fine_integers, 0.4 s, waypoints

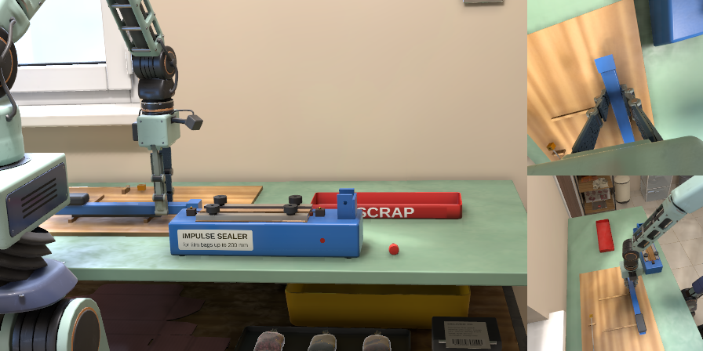R 537 -119 49, 0 1 -100, -100 2 0, 27. Base. Camera -1110 -613 504, 96 17 -23, 16 -99 -5
53686,-11857,4897,-22013,22364,117,2710,0,0,0

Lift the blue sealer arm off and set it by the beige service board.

53646,-11906,4920,-21904,22334,69,4431,-4,6,2
